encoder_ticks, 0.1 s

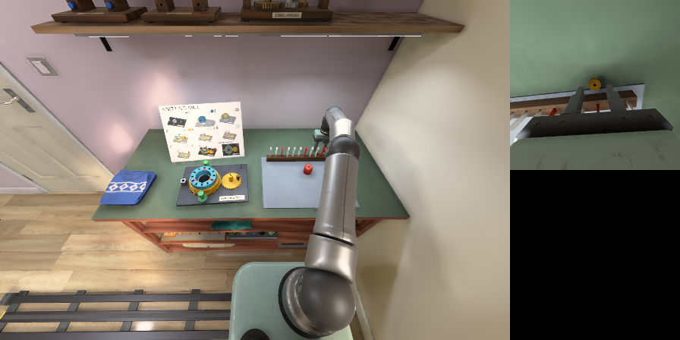R joints 20 71 6 37 -6 72 -14, 730 -220 53, -1 0 -100, -2 -100 0, 42. Torso joints 517. Base. Head 0 50. Camera 9 150 724, 64 0 -77, 0 -100 0
2271,2860,2118,2469,1979,2869,1883,42,517,0,0,2048,2049,2617

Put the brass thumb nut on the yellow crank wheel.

2266,2886,2107,2442,1989,2870,1948,42,517,0,0,2048,2049,2617
